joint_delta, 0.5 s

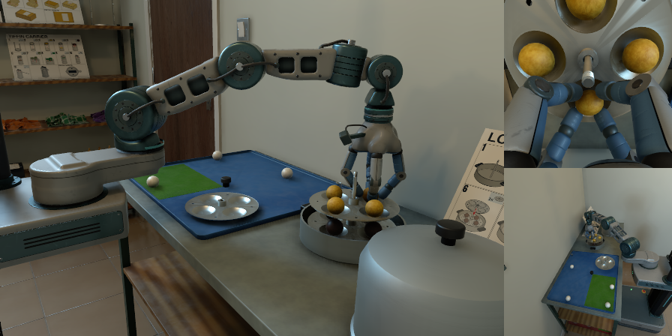R joints -3 44 58 41 0 81 -85, 629 -337 927, 0 0 -100, 71 71 0, 28, tips 0 -22 157, 26 0 157, 0 25 157, -23 0 157. Torso joints 580. Base. Camera -79 -905 1243, 54 79 -29, 83 -56 1

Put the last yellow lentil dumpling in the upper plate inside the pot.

R499501499501501499499505t500496500i503500500m500503500r497500500 B500500500
